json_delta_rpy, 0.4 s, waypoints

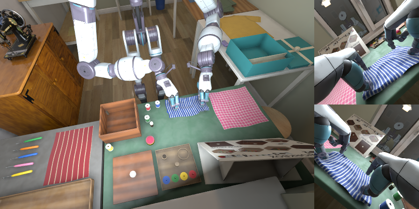R 479 103 32, 34 7 -94, 92 17 34, 27, tips 22 25 153, 22 90 155, 8 54 93. L 489 272 32, 33 -7 -94, -92 22 -34, 26, tips 22 -26 153, 22 -91 155, 9 -55 92. Base. Camera 939 -33 745, -56 5 -83, 18 98 -7

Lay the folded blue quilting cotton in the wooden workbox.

{"right": {"position": {"x": -4.0, "y": 6.4, "z": 42.9}, "rotation": {"roll": -0.7, "pitch": 1.1, "yaw": 3.6}, "grip": 0.26, "thumb": {"thumb_x": -0.2, "thumb_y": -2.2, "thumb_z": 0.3}, "index": {"index_x": -0.3, "index_y": -0.7, "index_z": -0.1}, "middle": {"middle_x": 0.4, "middle_y": -0.1, "middle_z": -0.5}}, "left": {"position": {"x": 6.4, "y": -4.7, "z": 42.6}, "rotation": {"roll": 1.2, "pitch": 1.2, "yaw": -4.0}, "grip": 0.27, "thumb": {"thumb_x": -1.2, "thumb_y": 3.6, "thumb_z": 0.1}, "index": {"index_x": -0.2, "index_y": -0.1, "index_z": -0.1}, "middle": {"middle_x": 0.0, "middle_y": -0.5, "middle_z": -0.7}}, "base": {"forward": -0.1, "left": 0.0, "turn_left": 0.0}}
